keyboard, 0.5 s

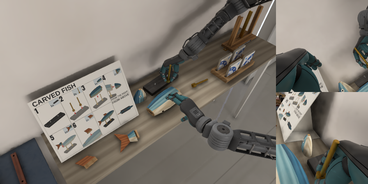R 166 829 830, -8 95 -31, -99 -3 15, 16, tips 15 32 124, 24 62 125, 6 64 125, -10 43 56. L 170 735 565, -44 71 56, 42 71 -57, 96, tips 15 12 123, 21 -106 124, 4 -106 125, -13 -107 122. Base. Camera 1716, 0 75 66, 100 0 0

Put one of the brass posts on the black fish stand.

R> a58 f21 w17 i1 e7 j1 x15 middle 0 -1 0 ring 0 1 0
